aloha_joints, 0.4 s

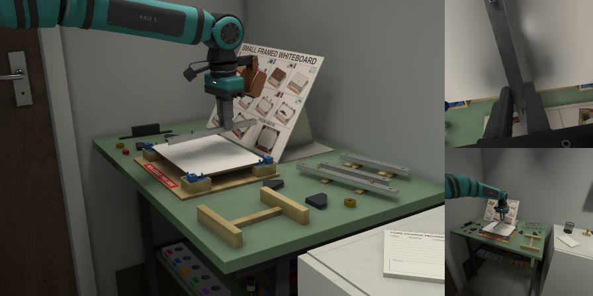R joints 6 10 94 0 76 -4, 749 -69 903, 0 0 -100, 3 100 0, 14. Base. Camera 58 -1116 1258, 52 80 -32, 83 -56 -5
[0.101, 0.169, 1.646, 0.005, 1.320, -0.070, 0.13, 0.000, 0.000, 0.000]

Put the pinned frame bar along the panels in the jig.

[0.083, 0.182, 1.631, 0.005, 1.325, -0.423, 0.00, 0.000, 0.000, 0.000]
